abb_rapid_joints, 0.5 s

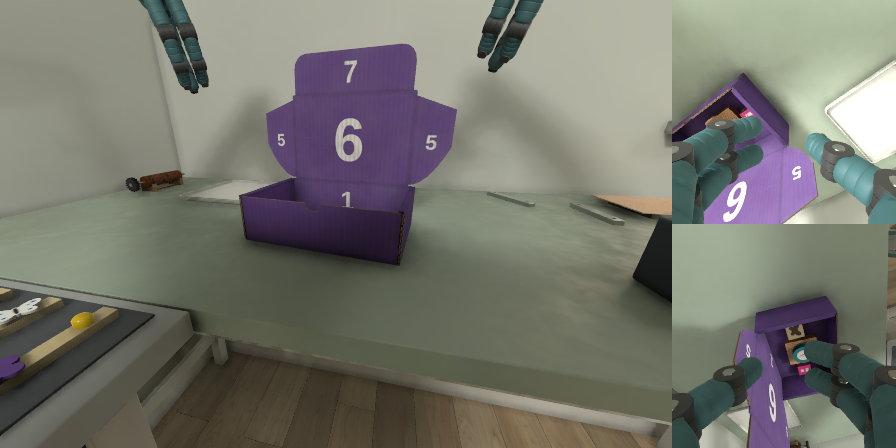R joints 121 52 -67 77 111 -90 -110, 567 -50 1045, 0 33 -95, -97 22 7, 30, tips 0 -24 145, 12 22 146, -12 23 147. L joints 94 88 -43 93 104 -98 -100, 527 351 1029, 15 -18 -97, 68 73 -3, 30, tips 0 24 146, 12 -24 146, -12 -23 147. Torso joints 396. Base. Head 17 21. Camera 186 27 962, 90 27 -35, 29 -96 0
T_ROB_R: MoveAbsJ [121.2,52.0,-66.7,77.1,110.9,-89.8,-110.3], vmax, fine, tool0;
T_ROB_R: g_MoveTo 29.6;
T_ROB_R: Set_thumb [0.0,-24.0,145.3];
T_ROB_R: Set_index [11.5,22.4,146.1];
T_ROB_R: Set_middle [-11.5,22.9,146.9];
T_ROB_L: MoveAbsJ [94.3,88.4,-43.5,93.2,104.0,-97.8,-100.0], vmax, fine, tool0;
T_ROB_L: g_MoveTo 30.1;
T_ROB_L: Set_thumb [0.0,24.2,145.6];
T_ROB_L: Set_index [11.5,-23.5,146.5];
T_ROB_L: Set_middle [-11.5,-22.6,146.7];
Set_torso [395.9];
Set_base [0.0,0.0,0.0];
Set_head [17.1,20.5];

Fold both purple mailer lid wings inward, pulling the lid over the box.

T_ROB_R: MoveAbsJ [121.8,44.0,-66.3,62.6,108.9,-91.8,-124.2], vmax, fine, tool0;
T_ROB_R: Set_thumb [0.0,-23.8,145.1];
T_ROB_R: Set_index [11.5,22.8,146.2];
T_ROB_R: Set_middle [-11.5,22.9,146.1];
T_ROB_L: MoveAbsJ [97.0,81.1,-42.2,81.4,102.8,-100.8,-124.8], vmax, fine, tool0;
T_ROB_L: g_MoveTo 30.3;
T_ROB_L: Set_thumb [0.0,24.5,145.6];
T_ROB_L: Set_index [11.5,-23.4,146.5];
T_ROB_L: Set_middle [-11.5,-22.7,146.8];
Set_base [-0.1,-0.1,0.0];
